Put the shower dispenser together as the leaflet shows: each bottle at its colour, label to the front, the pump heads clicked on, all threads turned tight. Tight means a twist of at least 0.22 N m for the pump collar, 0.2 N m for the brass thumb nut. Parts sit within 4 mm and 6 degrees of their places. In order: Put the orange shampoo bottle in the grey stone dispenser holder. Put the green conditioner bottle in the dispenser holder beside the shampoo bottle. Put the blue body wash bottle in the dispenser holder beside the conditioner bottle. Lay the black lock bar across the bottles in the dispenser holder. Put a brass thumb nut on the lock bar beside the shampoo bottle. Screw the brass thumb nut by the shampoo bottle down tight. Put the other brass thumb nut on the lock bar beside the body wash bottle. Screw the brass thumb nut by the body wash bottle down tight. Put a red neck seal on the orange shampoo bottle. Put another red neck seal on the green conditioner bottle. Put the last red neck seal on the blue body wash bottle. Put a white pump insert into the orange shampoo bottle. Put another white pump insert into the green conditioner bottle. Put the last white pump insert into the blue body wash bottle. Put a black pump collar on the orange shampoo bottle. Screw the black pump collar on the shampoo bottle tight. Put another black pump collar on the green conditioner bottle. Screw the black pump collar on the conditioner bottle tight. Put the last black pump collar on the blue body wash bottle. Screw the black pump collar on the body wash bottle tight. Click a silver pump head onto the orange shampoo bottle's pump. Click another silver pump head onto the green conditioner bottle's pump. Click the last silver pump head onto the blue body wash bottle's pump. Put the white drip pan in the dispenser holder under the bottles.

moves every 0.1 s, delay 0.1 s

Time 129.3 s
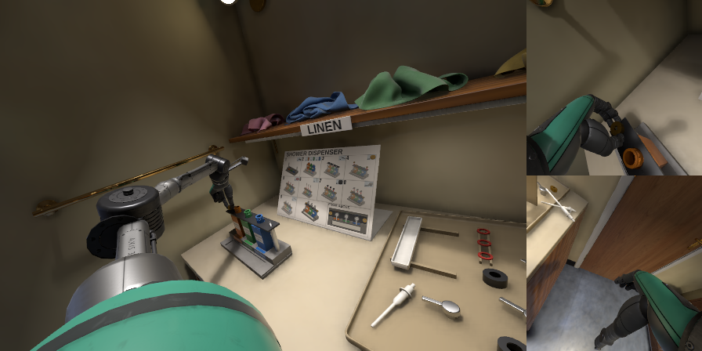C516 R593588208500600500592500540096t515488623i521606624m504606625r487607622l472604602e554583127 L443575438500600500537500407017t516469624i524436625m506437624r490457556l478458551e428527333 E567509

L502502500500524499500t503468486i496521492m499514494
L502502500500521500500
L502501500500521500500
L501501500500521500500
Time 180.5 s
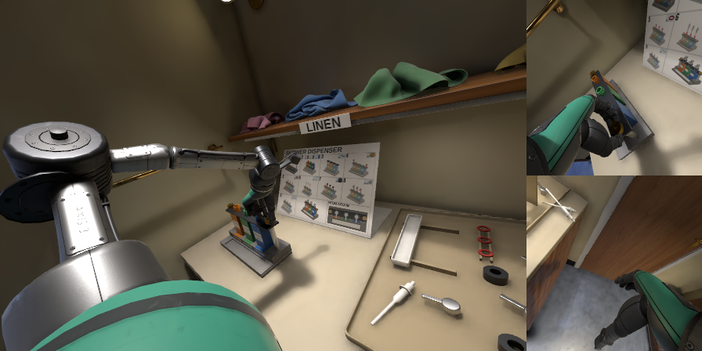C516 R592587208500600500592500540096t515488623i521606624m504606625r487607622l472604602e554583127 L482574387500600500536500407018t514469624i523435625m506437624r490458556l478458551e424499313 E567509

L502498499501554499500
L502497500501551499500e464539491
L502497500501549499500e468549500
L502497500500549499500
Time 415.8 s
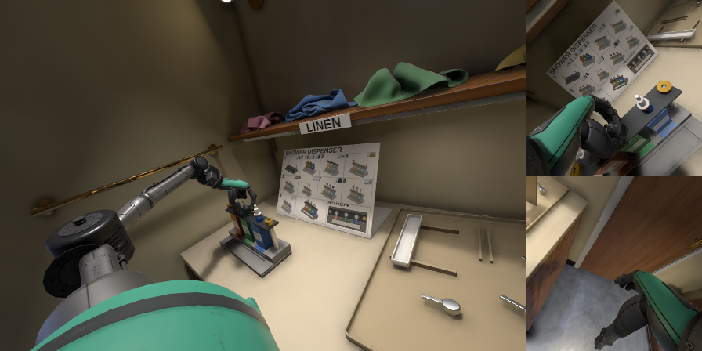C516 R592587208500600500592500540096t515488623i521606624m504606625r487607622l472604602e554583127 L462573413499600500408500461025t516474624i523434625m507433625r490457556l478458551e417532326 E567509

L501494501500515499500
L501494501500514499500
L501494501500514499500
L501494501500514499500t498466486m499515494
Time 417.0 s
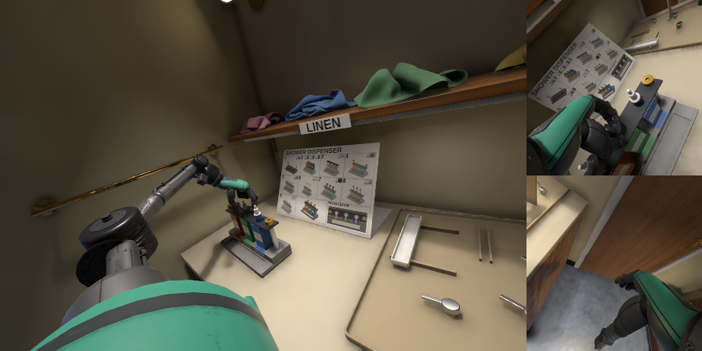C516 R592587208500600500592500540096t515488623i521606624m504606625r487607622l472604602e554583127 L462573413499600501401499486025t516473624i523433625m506433625r490457556l478458551e423535331 E567509

L500499501499513500500
L501499500499512499500t496467486i499515495
L501499500499508499500
hold
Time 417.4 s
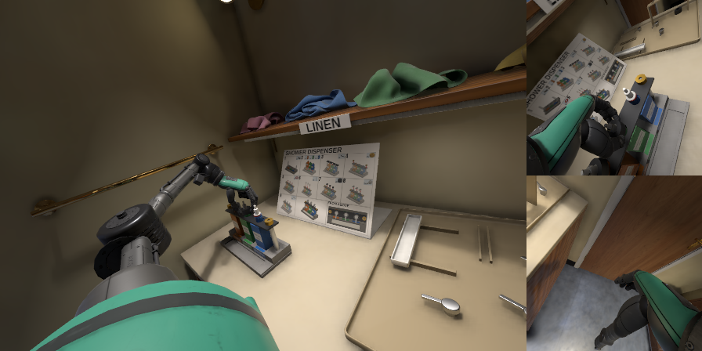C516 R592587208500600500592500540096t515488623i521606624m504606625r487607622l472604602e554583127 L462573413499600501400499499025t517473624i524433625m506433625r490457556l478458551e427537335 E567509

L500499500500502500500
hold
Lt494468486
hold
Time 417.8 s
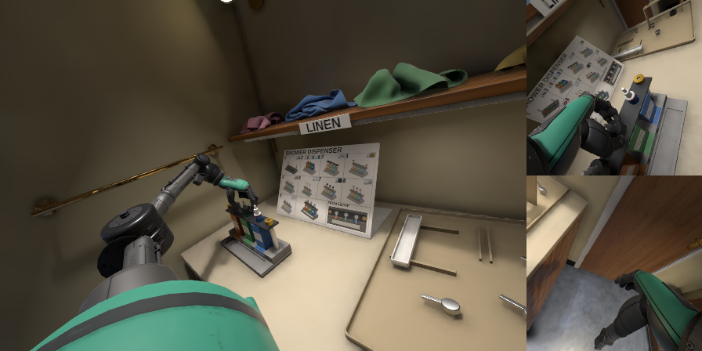C516 R592587208500600500592500540096t515488623i521606624m504606625r487607622l472604602e554583127 L462573413499600501400499500025t517473624i525433625m506433625r490457556l478458551e428537335 E567509

L501498501499502500500
L501498501499506500500
L501499501500507500500
hold
hold
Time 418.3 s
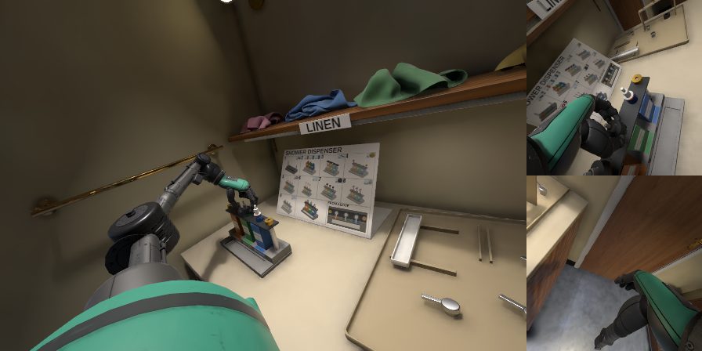C516 R592587208500600500592500540096t515488623i521606624m504606625r487607622l472604602e554583127 L462573413499600501400499506025t518473624i525433625m506433625r490457556l478458551e430538337 E567509

Lt492468486
hold
L500500500500500500500
hold
hold
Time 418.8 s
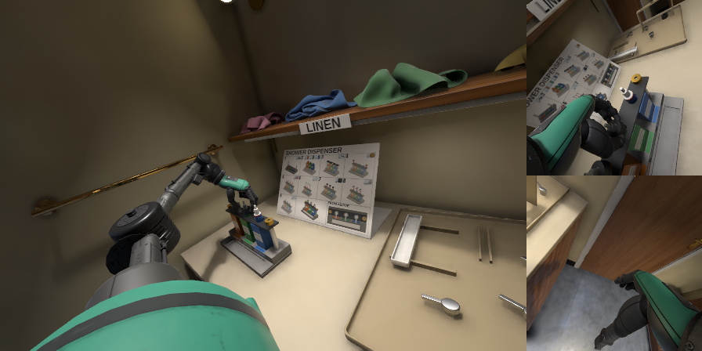C516 R592587208500600500592500540096t515488623i521606624m504606625r487607622l472604602e554583127 L462573413499600502400499506025t517472624i525433625m506433625r490457556l478458551e430537336 E567509

hold
Lt493472489i498513496m500514494
L501499501t496488497i499505499m500506498
L501498501499501499500t500501500i500499500m500499500
Li500499500
Lt499501500i500499500m500498500
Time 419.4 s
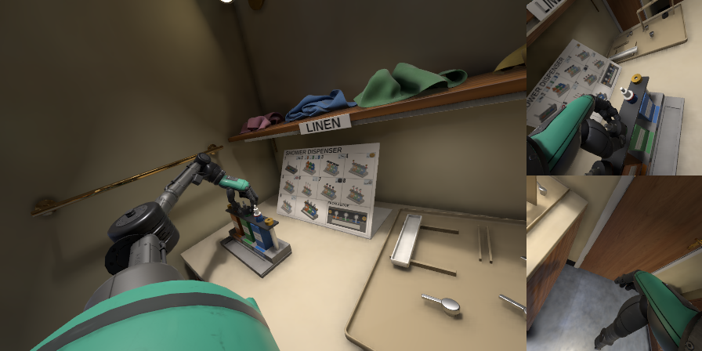C516 R592587208500600500592500540096t515488623i521606624m504606625r487607622l472604602e554583127 L462573413499600502400499506028t519475624i525431625m505432625r490457556l478458551e430538337 E567509

Lt498501500i500498500m500498500
Lt498504500i500496500m500495500r500500501
Lt497506499i499494500r500502503l500500503
Lt497505500i499497500m501497500r500502506l501502505
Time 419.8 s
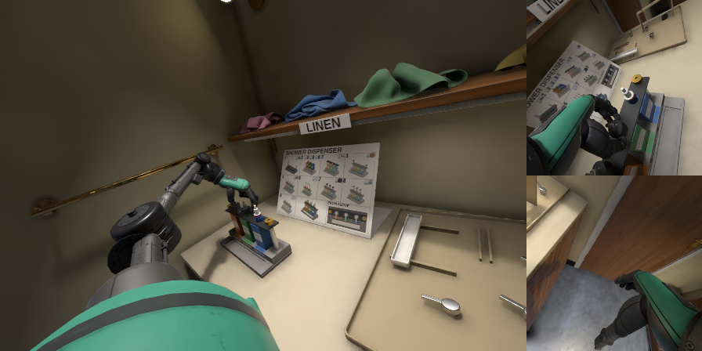C516 R592587208500600500592500540096t515488623i521606624m504606625r487607622l472604602e554583127 L462573413500600501400500506037t517479624i525427625m505427625r490458557l478458552e431538337 E567509

Lt498502500r500501504l501502506
Lt499499500
Lr500500502
Ll500500502
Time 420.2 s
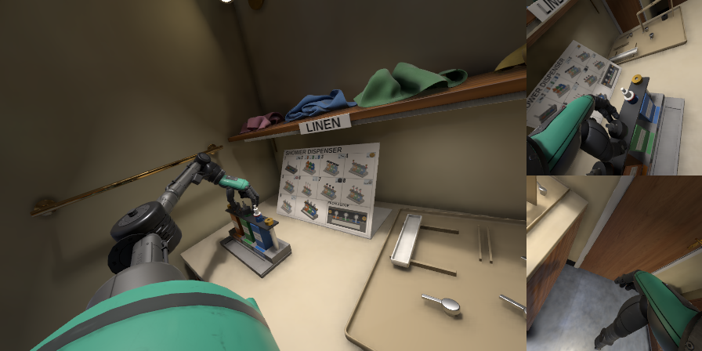C516 R592587208500600500592500540096t515488623i521606624m504606625r487607622l472604602e554583127 L462573413500600501400500506039t515481624i524426625m506426625r490459562l479460558e431538337 E567509

Lr500500502
Lr500500502
Lr500500502l500501501
L500496500r500500502
L499487500
L499482500
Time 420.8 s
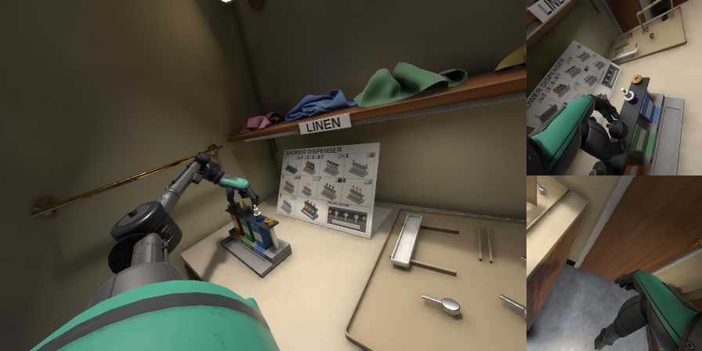C516 R592587208500600500592500540096t515488623i521606624m504606625r487607622l472604602e554583127 L462569413500600501400500506039t515480624i524426625m506426625r490459566l478461560e431537337 E567509

L500488499l501500500
hold
L500500500
hold
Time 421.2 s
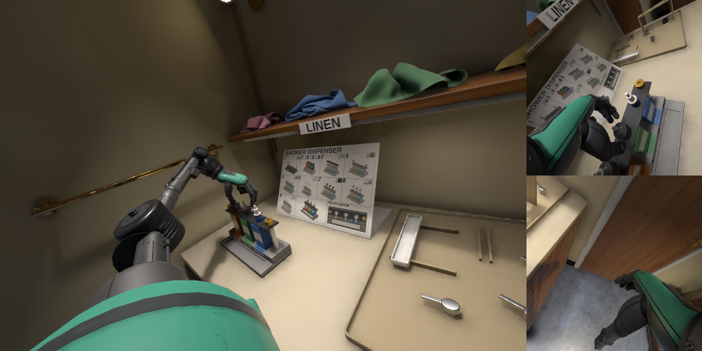C516 R592587208500600500592500540096t515488623i521606624m504606625r487607622l472604602e554583127 L462568413500600501400500506039t515480624i524426625m506426625r490459566l479461560e432537338 E567509

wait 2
Lt499502501i499497501m500502499
Lt499511502i497487502m499515490
Lt500522501i496477501m499525474
Lt500526499i494478499m500526459
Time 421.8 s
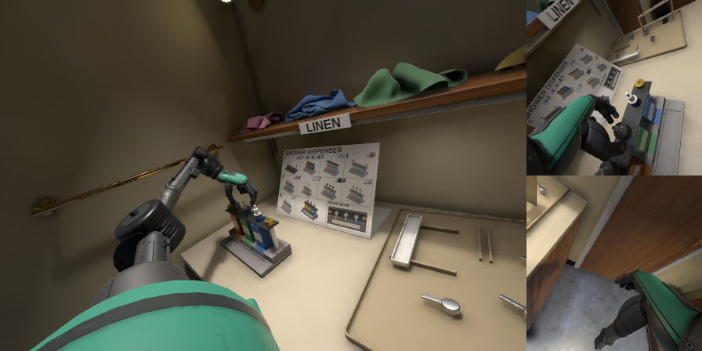C516 R592587208500600500592500540096t515488623i521606624m504606625r487607622l472604602e554583127 L462568413500600501400500506049t515491626i521412627m504442613r490459566l479461560e432537338 E567509

Lt501521497i494482496m502514463
Lm502504478
Lm500502493
Li499498499m500500497
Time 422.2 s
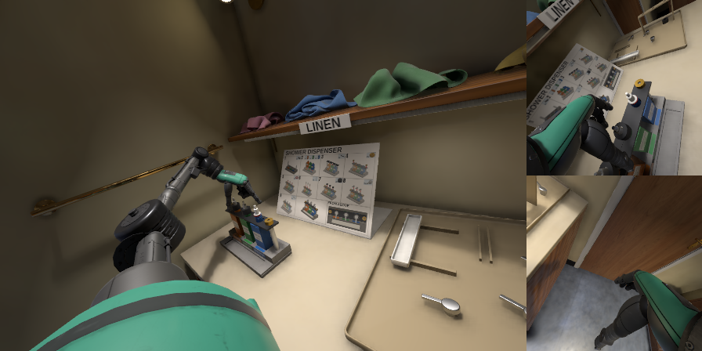C516 R592587208500600500592500540096t515488623i521606624m504606625r487607622l472604602e554583127 L462568413500600501400500506070t515512623i516396624m507456577r490459566l479461560e432537338 E567509

L500499499t500499500i500502500m499500498
L504493493499500500500t500493501i500507501
L511487484498500500500t500488501i500511500
L522486471497499500500t500485501i500508499
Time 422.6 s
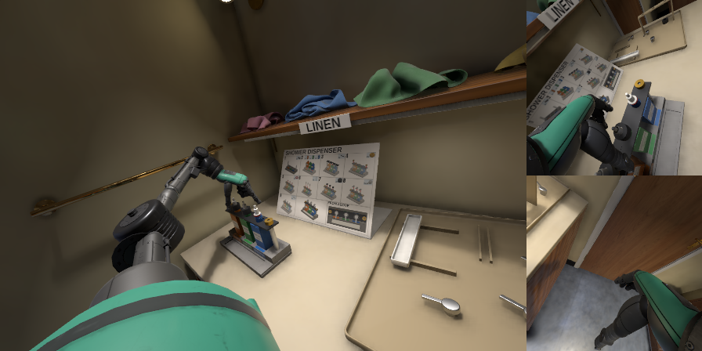C516 R592587208500600500592500540096t515488623i521606624m504606625r487607622l472604602e554583127 L463566411500600500400500506062t516507624i515404627m506457575r490459566l479461560e430536336 E567509

L532492459495498500500t500487500
L539500452494498499500t499487500i499506499
L541505451493497498500t499488500i499511500
L542509451492497498500t500494500i500507500m500500499
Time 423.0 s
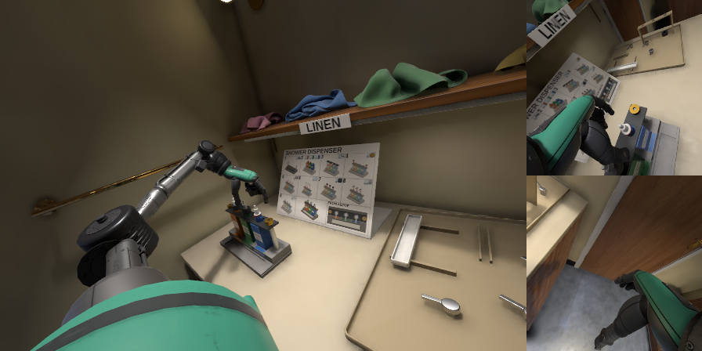C516 R592587208500600500592500540096t515488623i521606624m504606625r487607622l472604602e554583127 L476564395500600494400500504040t515490624i515413625m506457575r490459566l479461560e419534328 E567509

L542510452491497498500t500501500i500501500
L543512452490497498500t500498500i500504500
L542513453490496498500
L542514453490496498500m500500501
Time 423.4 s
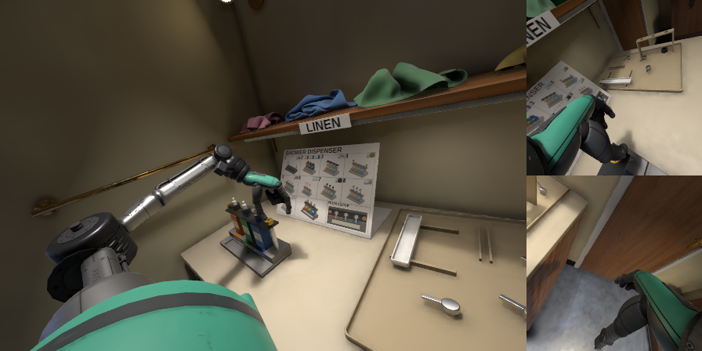C516 R592587208500600500592500540096t515488623i521606624m504606625r487607622l472604602e554583127 L496569373502598481400502498031t515485624i515421625m506457574r490459566l479461560e415533324 E567509

L542514453490496497500t501488499i502512499m500500499r500500499l500500499
L542515453490496497500t501500500i500501500m500500501r500501500l500500499
L542516454490496497500t500502500i500498500l500500501
L542517454490496497500m500500501r500500501l500500501
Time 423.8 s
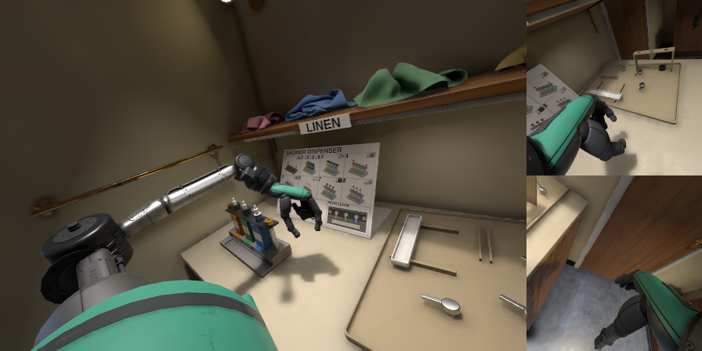C516 R592587208500600500592500540096t515488623i521606624m504606625r487607622l472604602e554583127 L511574356506595470400504493024t516480624i516427625m506457574r490460565l479461559e415533324 E567509

L543517454491496497500
L543517455491496497500
L542517455491496496500
L542517455491496496500
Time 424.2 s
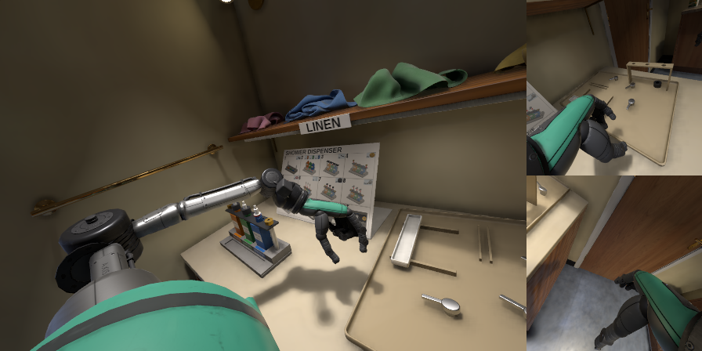C516 R592587208500600500592500540096t515488623i521606624m504606625r487607622l472604602e554583127 L528581337511590458401507487029t515484624i515423625m506457575r490460566l479461560e421534329 E567509

L543518455492496497500
L543518455492496497500
L544518455492496497500
L544519456493497497500
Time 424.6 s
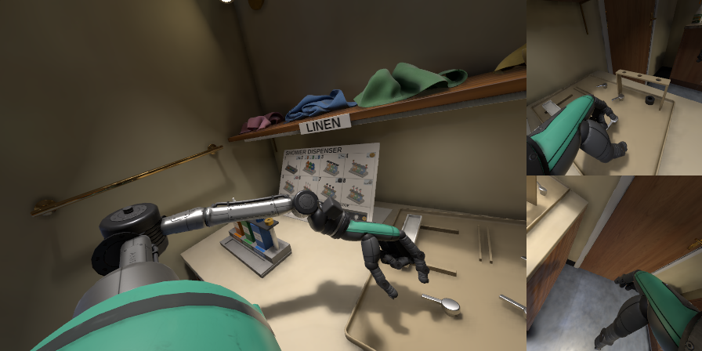C516 R592587208500600500592500540096t515488623i521606624m504606625r487607622l472604602e554583127 L545588318517584449402509482029t515484624i515423625m506457575r490460566l479461560e432538338 E567509

L544520456494497497500
L543520459496497497500
L542519462497498497500
L535516471
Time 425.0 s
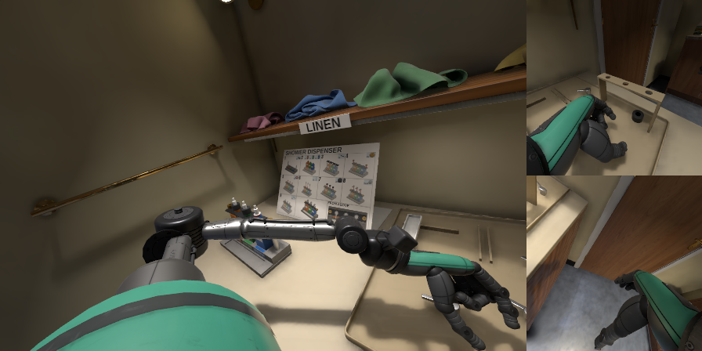C516 R592587208500600500592500540096t515488623i521606624m504606625r487607622l472604602e554583127 L565597299521579442403510478029t515484624i515423625m506457575r490460566l479461560e450551344 E567509

L525513481e531518503
L514508491
L506503497
hold
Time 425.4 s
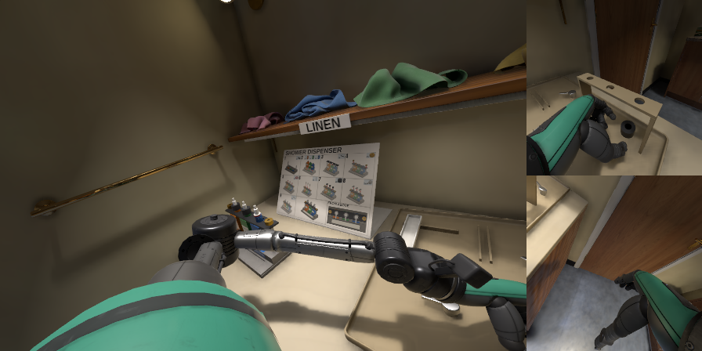C516 R592587208500600500592500540096t515488623i521606624m504606625r487607622l472604602e554583127 L571601294522579442403511478029t515484624i515423625m506457575r490460566l479461560e458556345 E567509

hold
L504505493500499499500
L508510486
L508513483
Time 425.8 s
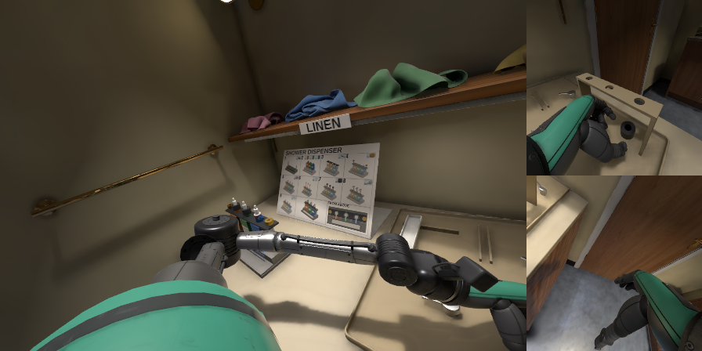C516 R592587208500600500592500540096t515488623i521606624m504606625r487607622l472604602e554583127 L573602292523578442403512477029t515484624i515423625m506457575r490460566l479461560e461558345 E567509

L506511487
L503506492
hold
hold
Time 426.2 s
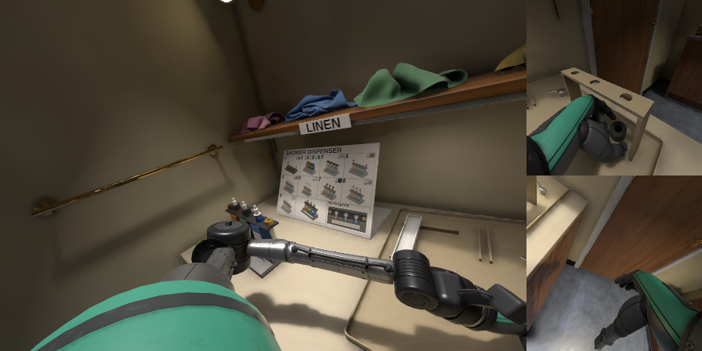C516 R592587208500600500592500540096t515488623i521606624m504606625r487607622l472604602e554583127 L575606287523578442403512477029t515484624i515423625m506457575r490460566l479461560e463561345 E567509

Lt500497500i500502500
Lt500491500i500508500
Li500509500
Lt500495500i500504500m500500499r500500499l500500499
L500500500t500491498i501508498m500500497r500500497l500500497
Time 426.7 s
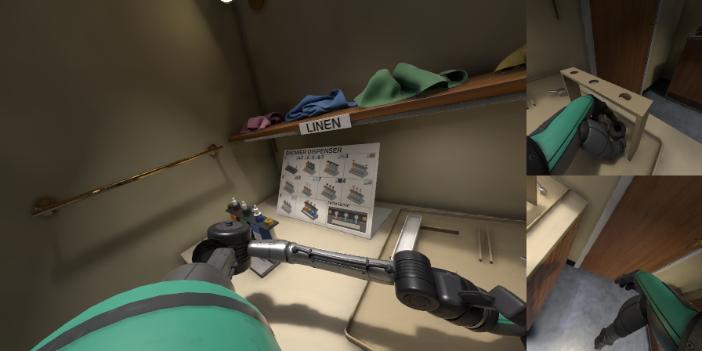C516 R592587208500600500592500540096t515488623i521606624m504606625r487607622l472604602e554583127 L575606287523578442403511477019t516477624i515430625m506457574r490460566l479461560e463561345 E567509

Lt500490498i501509498m500500497l501500497
Lt499495499i500504499m500500497r500500497
Lt500495499i500505499m500500497r500500497l501499497
Lm500500497
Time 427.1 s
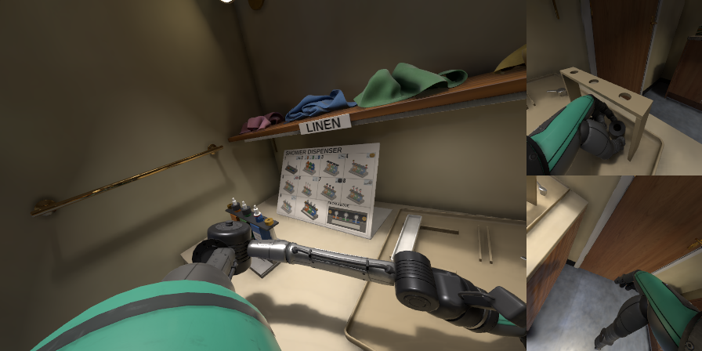C516 R592587208500600500592500540096t515488623i521606624m504606625r487607622l472604602e554583127 L575606287523578442403512477017t516475624i515431625m506457570r490460562l479460556e463561345 E567509

Lm500500497r500500497l500500498
Lm500500497r500499498l500500498
hold
L498496506
L495488517m500499499r499499499l500499499
L489479530500499500500
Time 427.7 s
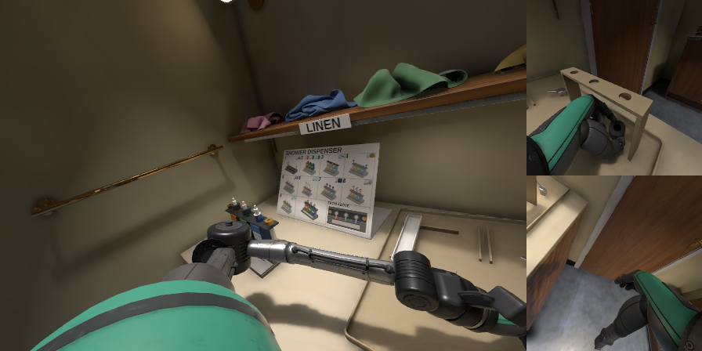C516 R592587208500600500592500540096t515488623i521606624m504606625r487607622l472604602e554583127 L574605289523578443403511477017t515475624i515431625m506457566r491459559l479460553e461559345 E567509

L482472541
L474469548
L470469551t500494499i501506499m500500499r500499499
L466471550500500500500t500492499i501508499r500499498l500499499
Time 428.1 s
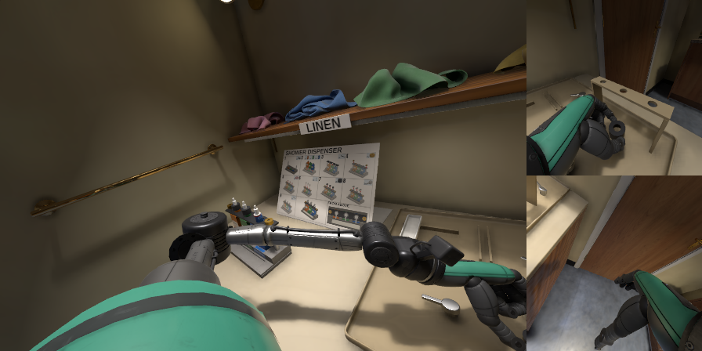C516 R592587208500600500592500540096t515488623i521606624m504606625r487607622l472604602e554583127 L566594306524579443404512475017t515475624i515431625m506456565r490458558l479459553e447548344 E567509

L463474549500499500500t501491498i501509498m500499498
L460475549t501489498i501511498e462477483
L457477548t502488497i502512497l500500499e464483481
L456478547500499500500t502487497m500500499r500499499e467488480
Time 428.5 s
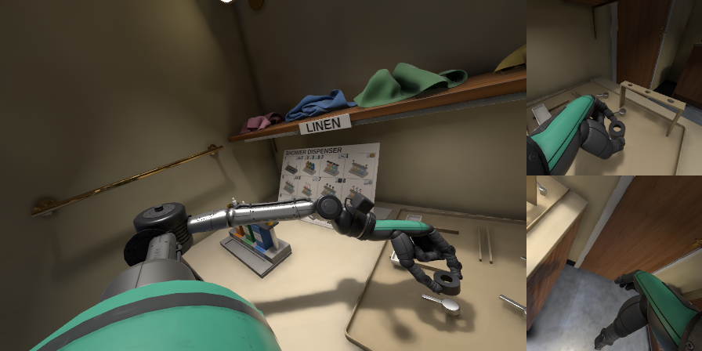C516 R592587208500600500592500540096t515488623i521606624m504606625r487607622l472604602e554583127 L551584326525579444404512474017t515475624i515431625m506455564r490457557l478458552e431538337 E567509

L454481546t502486497i502514497
L453481545
L452481545499500500500
L452482545499499500500
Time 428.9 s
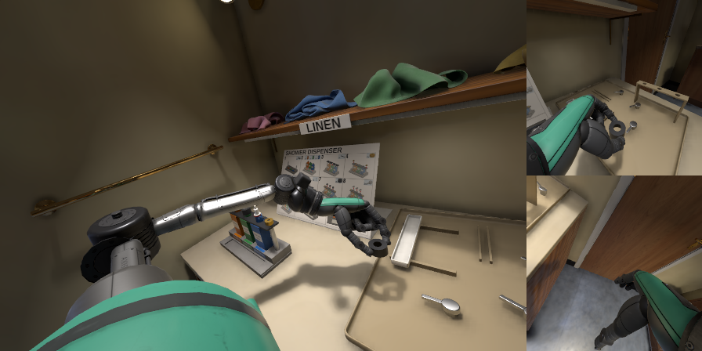C516 R592587208500600500592500540096t515488623i521606624m504606625r487607622l472604602e554583127 L533576344526579444405512472016t515475624i515431625m506455563r490457556l478458551e420535329 E567509

L452482545
L451482545500499501500
L451483545
L450483544500499501500
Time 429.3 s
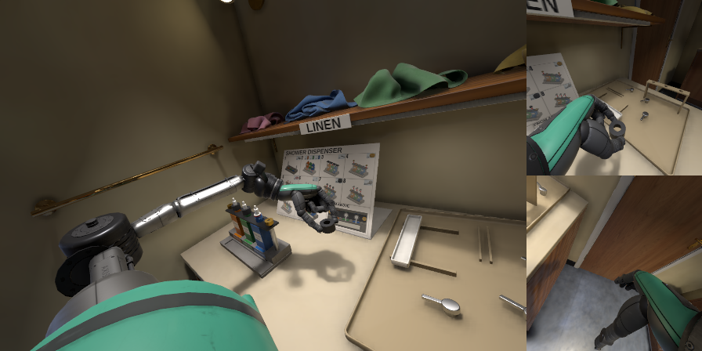C516 R592587208500600500592500540096t515488623i521606624m504606625r487607622l472604602e554583127 L513568363528578445405512470016t515475624i515431625m506455563r490457556l478458551e417535326 E567509

L450484544e504510505
L450484544
L450485544500500501500
L451486543500499501500
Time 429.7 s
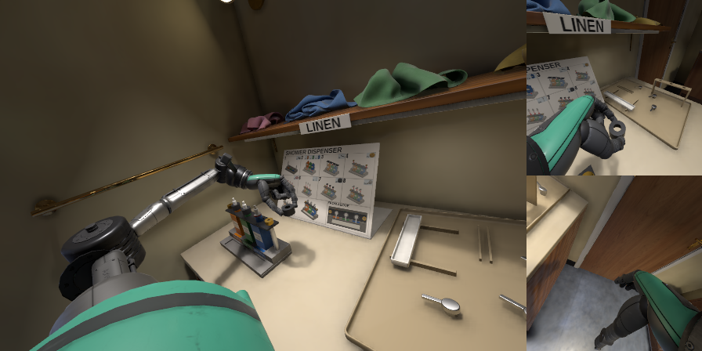C516 R592587208500600500592500540096t515488623i521606624m504606625r487607622l472604602e554583127 L493561380529578445406513469016t515475624i515431625m506455563r490457556l478458551e419537329 E567509

L452488542
L460491536500500501500
L471496528
L484500517
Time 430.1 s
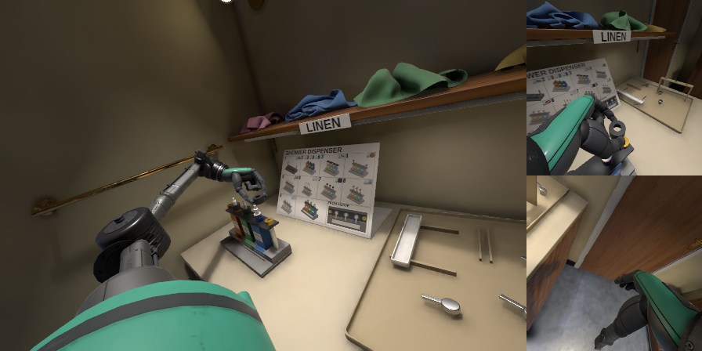C516 R592587208500600500592500540096t515488623i521606624m504606625r487607622l472604602e554583127 L475556396530578446406513468016t515475624i515431625m506455563r490457556l478458551e431539337 E567509

L493502507
hold
Lt502490498i501509498
Lt501494499i500506499
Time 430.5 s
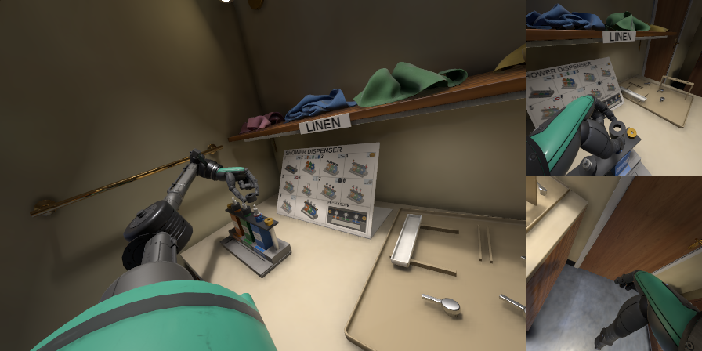C516 R592587208500600500592500540096t515488623i521606624m504606625r487607622l472604602e554583127 L472556399529579445406512468016t515475624i515431625m506455563r490457556l478458551e435539339 E567509

Lm500500501r500501501l501500501
Lm500500502
L501500500
L502502499
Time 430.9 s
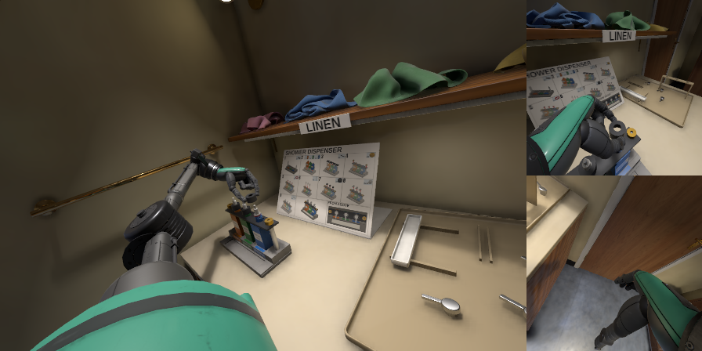C516 R592587208500600500592500540096t515488623i521606624m504606625r487607622l472604602e554583127 L472556399528579445406512468017t516475624i515431626m506455564r490458557l479458552e435539339 E567509

L503504499
L501505500
L500505500
L500506500
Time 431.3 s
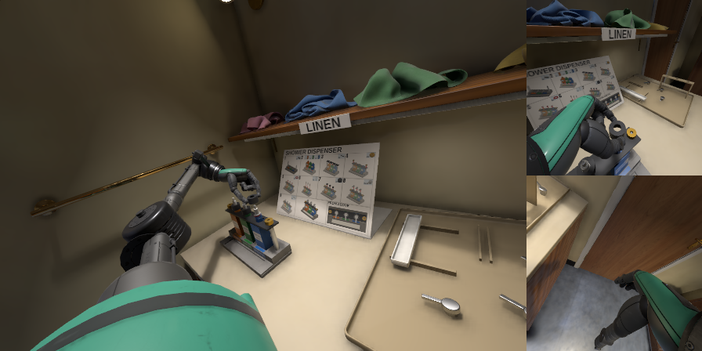C516 R592587208500600500592500540096t515488623i521606624m504606625r487607622l472604602e554583127 L473558399528579445406512468017t516475624i515431626m506455564r490458557l479458552e434539339 E567509

L499506500
L500505500
L500506500
L500506500
